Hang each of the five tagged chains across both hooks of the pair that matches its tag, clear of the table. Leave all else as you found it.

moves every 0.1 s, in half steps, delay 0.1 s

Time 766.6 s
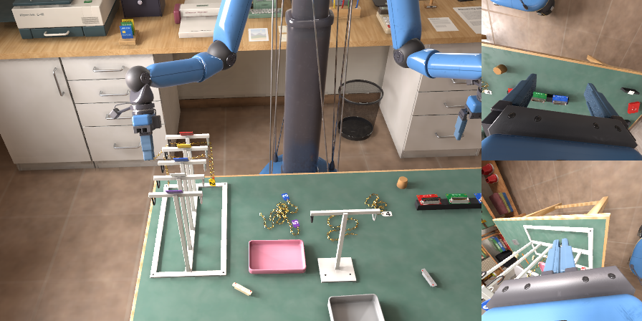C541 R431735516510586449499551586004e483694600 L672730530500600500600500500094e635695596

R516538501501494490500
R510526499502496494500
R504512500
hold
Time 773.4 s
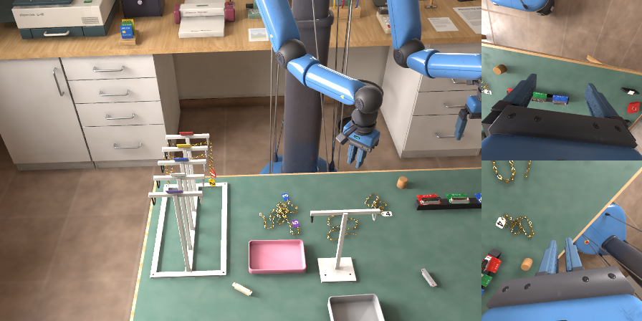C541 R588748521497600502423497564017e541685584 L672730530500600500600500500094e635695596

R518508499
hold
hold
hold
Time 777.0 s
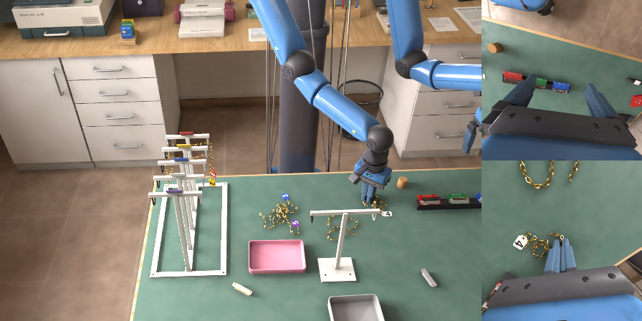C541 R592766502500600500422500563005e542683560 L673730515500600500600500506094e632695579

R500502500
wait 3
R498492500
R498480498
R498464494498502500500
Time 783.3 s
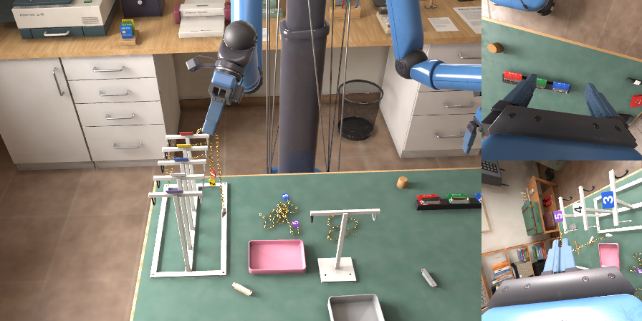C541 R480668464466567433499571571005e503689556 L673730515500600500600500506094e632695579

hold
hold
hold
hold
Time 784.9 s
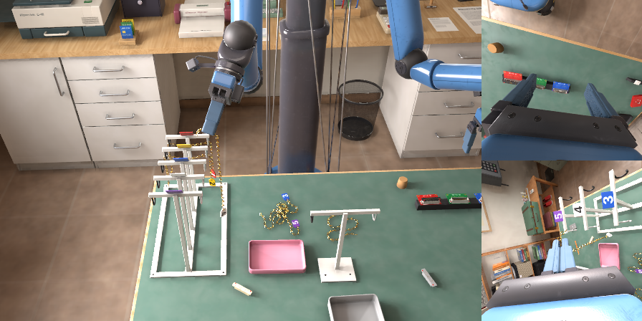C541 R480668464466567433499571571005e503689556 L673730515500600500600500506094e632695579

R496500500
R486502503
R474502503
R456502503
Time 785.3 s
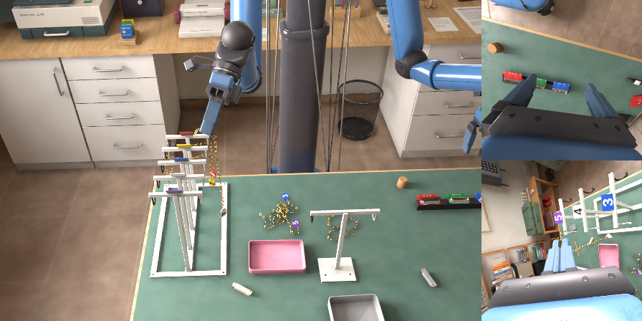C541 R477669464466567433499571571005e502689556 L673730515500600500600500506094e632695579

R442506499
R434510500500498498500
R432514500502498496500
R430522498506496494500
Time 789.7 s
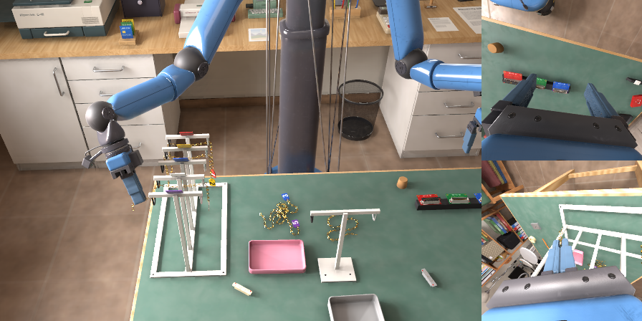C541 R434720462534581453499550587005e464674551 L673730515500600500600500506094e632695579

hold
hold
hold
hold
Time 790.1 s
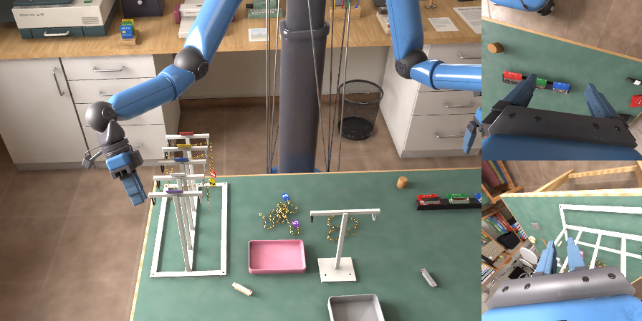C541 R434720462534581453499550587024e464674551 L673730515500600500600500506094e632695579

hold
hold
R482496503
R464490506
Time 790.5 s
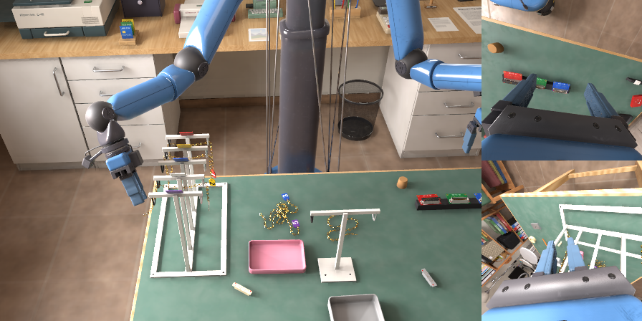C541 R432720462534582453499550587024e463673551 L673730515500600500600500506094e632695579

R456472509502502500500
R461456510506504498500
R478430509510508497500
R504410506512512499500
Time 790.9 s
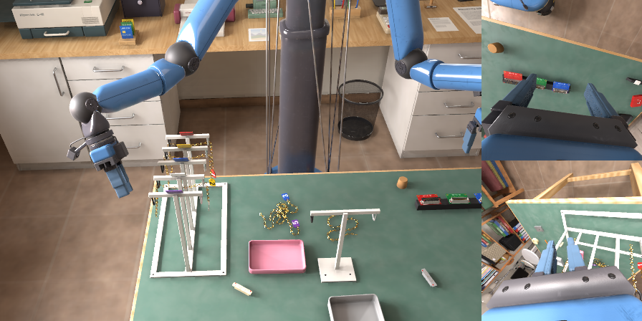C541 R424710464534583455503546589024e458668549 L673730515500600500600500506094e632695579

R516402505510514501500
R520402505504516504500
R522402505496518508500
R528408504490520509500
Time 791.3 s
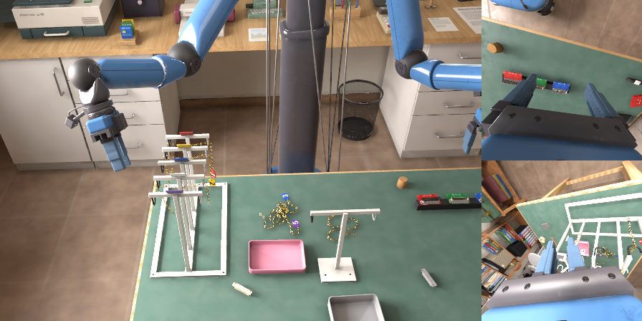C541 R428688465525585454513544589024e461669548 L673730515500600500600500506094e632695579

R551428509488522507500
R575454516488522505500
R593478521490520503500
R599492522492518500500
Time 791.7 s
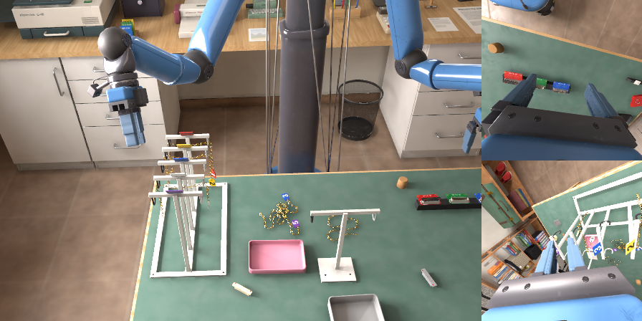C541 R446676469511581443526553581024e471679552 L673730515500600500600500506094e632695579

R599498522492516496500
R599500522494514494500
R600502524494514492500
R600502524493514490500
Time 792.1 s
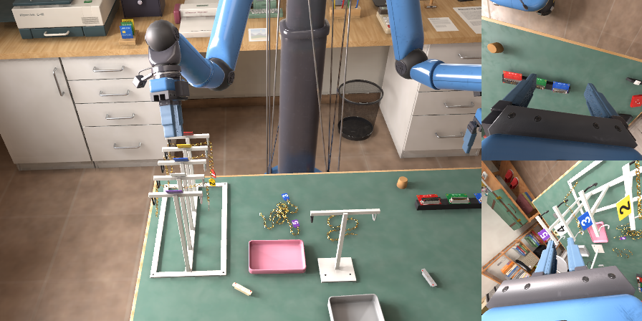C541 R468676474507577437538556574024e485688559 L673730515500600500600500506094e632695579

R600500524495512490500
R600502524497510488500
R596518525501512486500
R585540523509514487500
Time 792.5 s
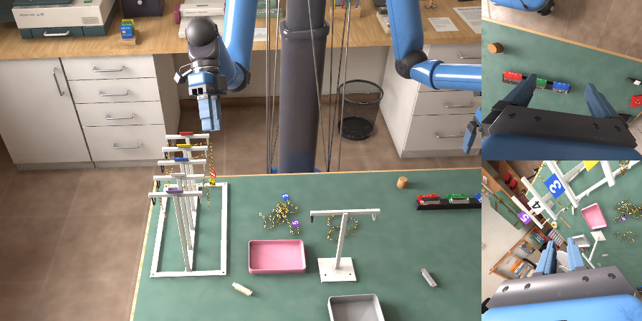C541 R489679479508577436550552569024e496694567 L673730515500600500600500506094e632695579

R565566518519514489500
R545588515529512490500
R531600514534512492500
R525602515534514494500
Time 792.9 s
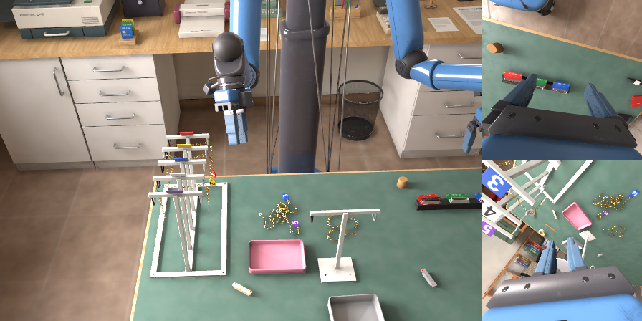C541 R499699482507588454561533572024e502696572 L673730515500600500600500506094e632695579

R523600515534514496500
R523600517534514496500
R525600517534514498500
R525598515532514500500
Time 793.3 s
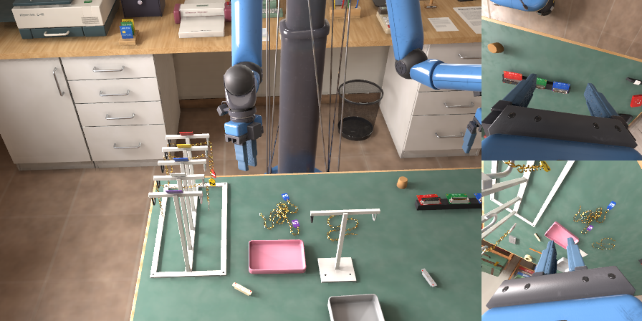C541 R504719485506597475568515572024e504696572 L673730515500600500600500506094e632695579

R523598513530516502500
R523596513528516502500
R521586513522514505500
R519574511518512505500
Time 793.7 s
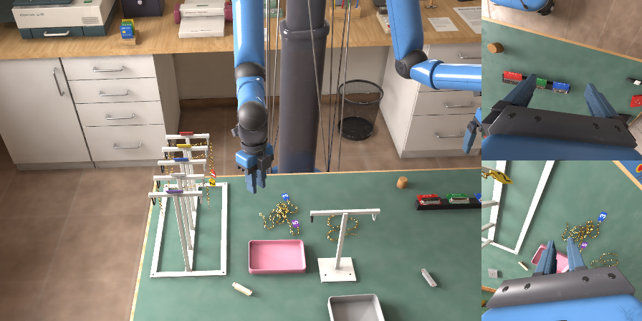C541 R509741488502600495576502565024e506695569 L673730515500600500600500506094e632695579

R512554507514510503500
R508534506510506501500
R504518504
hold
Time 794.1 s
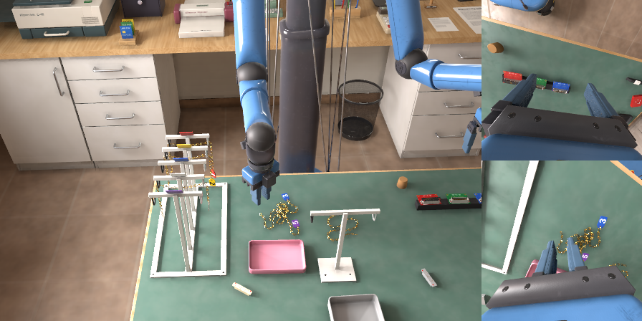C541 R511750489500600504579498561024e507694567 L673730515500600500600500506094e632695579

hold
hold
R500516500498500500494
R500534500496500500500
R498544500496498500500
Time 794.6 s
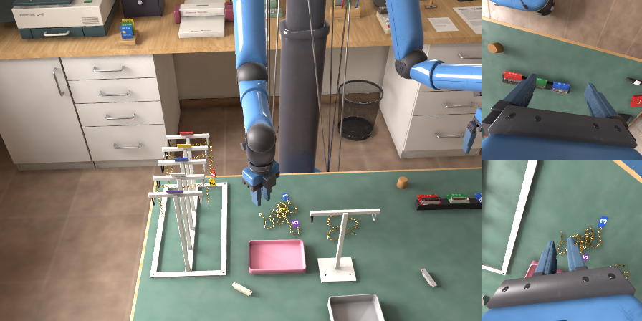C541 R511752489500600503579498561024e507695568 L673730515500600500600500506094e632695579

R498546498496496500500
R498540500496498500500
R500532500
R500526500
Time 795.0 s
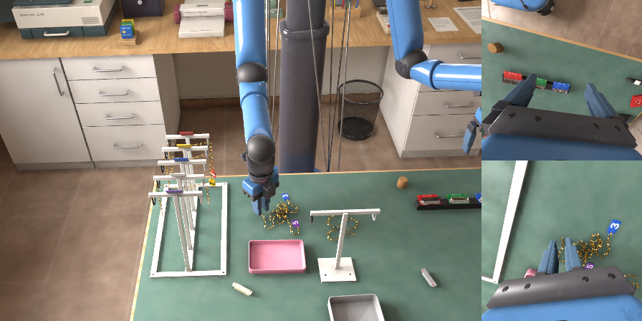C541 R511762489500600500578500562018e507695568 L673730515500600500600500506094e632695579

R500522500
R500514500
R500504500
R500500500500500500482
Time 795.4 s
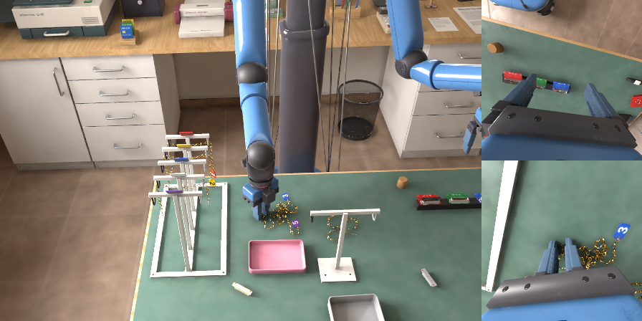C541 R511766489500600500578500562018e507695568 L673730515500600500600500506094e632695579

hold
hold
hold
hold
hold
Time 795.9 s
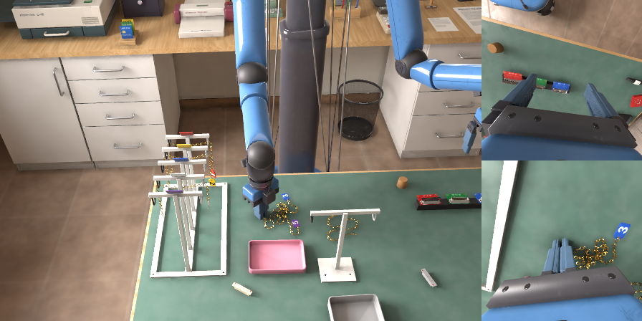C541 R511766489500600500578500562004e507695568 L673730515500600500600500506094e632695579

hold
hold
hold
R500490502
R500480500
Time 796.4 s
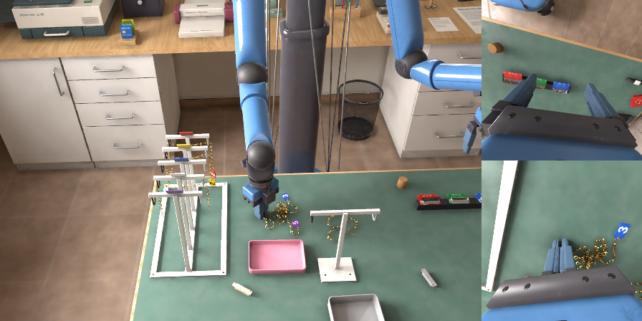C541 R511764489500600500578500562004e507695568 L673730515500600500600500506094e632695579

R504470498496498500500
R510462497492494502500
R516456497490492505500
R518454497490492505500
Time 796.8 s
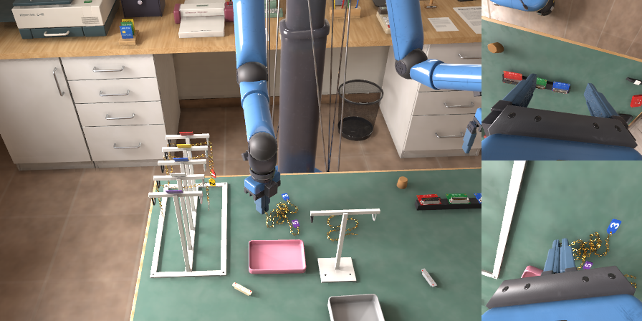C541 R513757488498600495576505565004e508696571 L673730515500600500600500506094e632695579

R518448495490492505500
R518438495488490505500
R518428495486488507500
R520422495484486509500
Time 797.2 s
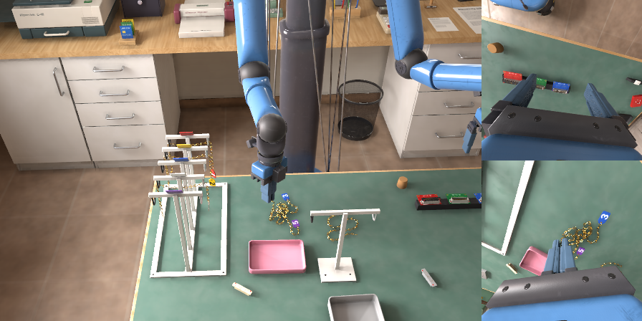C541 R517743487495599485570514570004e510697574 L673730515500600500600500506094e632695579

R520420495483486511500
R518420495481484511500
R514418495481484511500
R510418497483486511500
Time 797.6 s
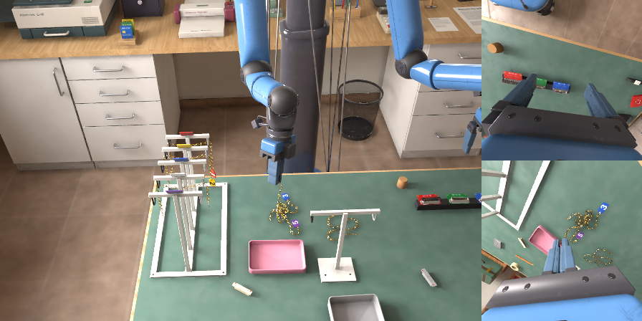C541 R521725486489595470560530574004e511698577 L673730515500600500600500506094e632695579

R508418498481486513500
R504416498481484513500
R502414500481484515500
R500414500481486515500
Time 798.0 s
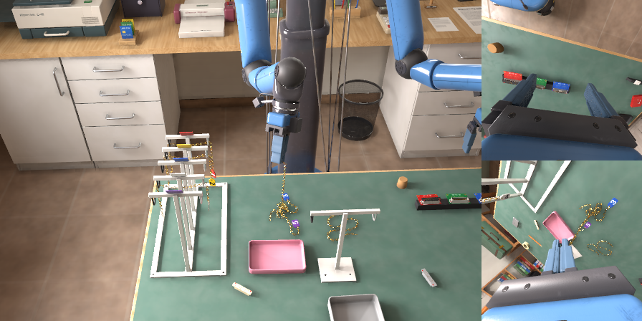C541 R522704486483587453545549575004e513698577 L673730515500600500600500506094e632695579

R498414500481488515500
R496414500479488515500
R498414500479486515500
R496414500481488517500
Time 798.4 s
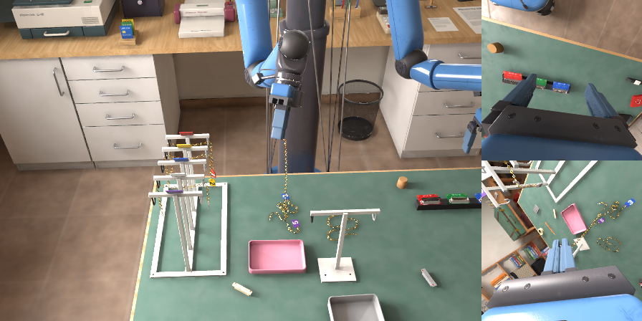C541 R521684486479576438531565570004e515697575 L673730515500600500600500506094e632695579

R496412500481488517500
R498412500483488517500
R498414502483490517500
R498418502483492517500
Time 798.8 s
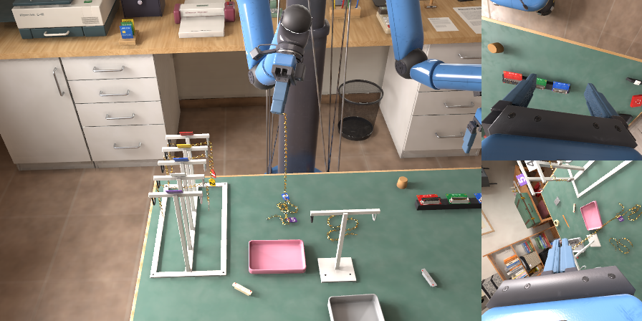C541 R521665486475564427516577562004e518695570 L673730515500600500600500506094e632695579

R496424502485492517500
R496432502487492515500
R498444502491494513500
R498454500493496510500
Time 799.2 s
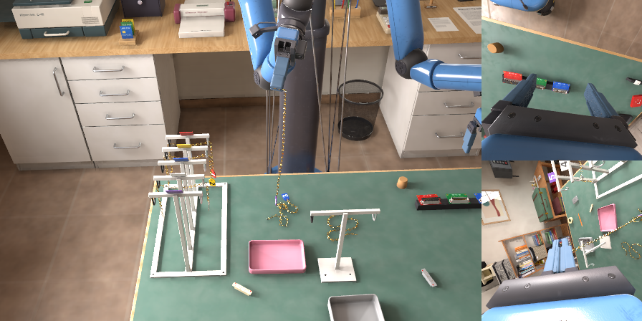C541 R520651487473554421504583556004e522692564 L673730515500600500600500506094e632695579

R498462500492498508500
R498468502494498508500
R500474502496498506500
R500482500498498504500
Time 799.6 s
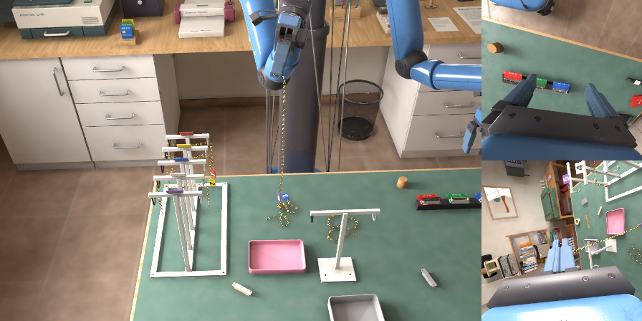C541 R520644487471550418499585553004e525690561 L673730515500600500600500506094e632695579

R500490500
R500496500498500500500
hold
hold
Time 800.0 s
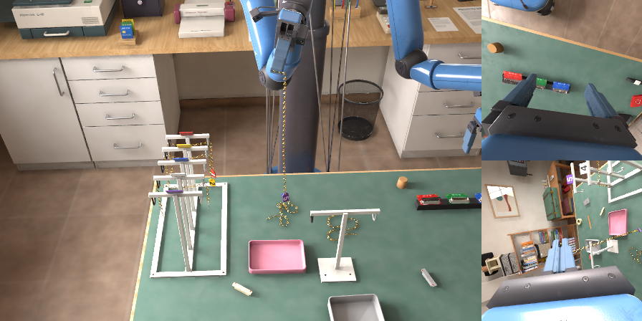C541 R520644487471549418498585552004e525689561 L673730515500600500600500506094e632695579

hold
hold
hold
hold
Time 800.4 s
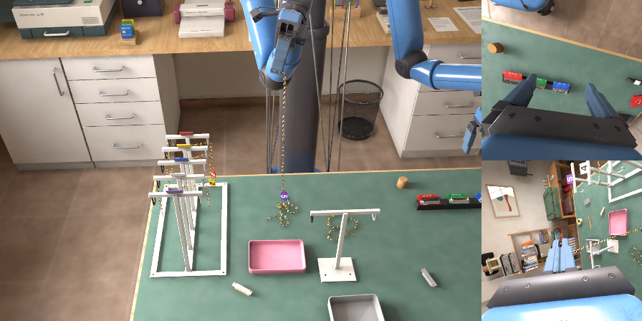C541 R520644487471549418498585552004e525689561 L673730515500600500600500506094e632695579

hold
hold
hold
hold
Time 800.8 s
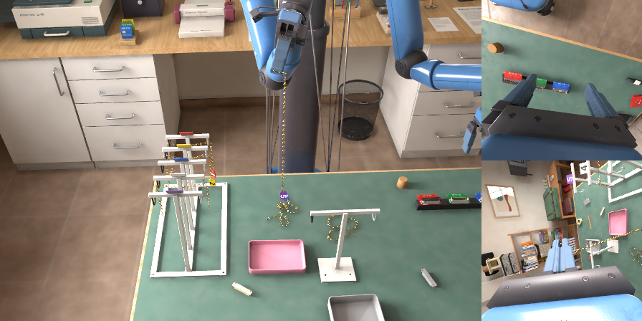C541 R520644487471549418498585552004e525689561 L673730515500600500600500506094e632695579

hold
hold
hold
hold
